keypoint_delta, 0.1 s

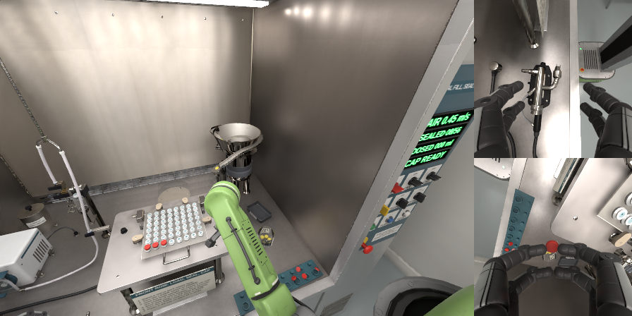R -9 569 417, 10 95 28, -75 -11 65, 14, tips 18 -16 131, 18 14 131, -18 8 128, -18 -8 128. L -538 682 166, 47 87 17, 35 0 -94, 94, tips 19 55 146, 18 -55 147, -18 -55 146, -18 55 146. Base. Head -21 31. Camera 837, 0 52 86, 100 0 0

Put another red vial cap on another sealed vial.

R450485504489500505510503487t500503498i500495498m500500500r500500500 L500500500501500496498500504t500500500i500500500m500499500r500500500 B500500500 E501500
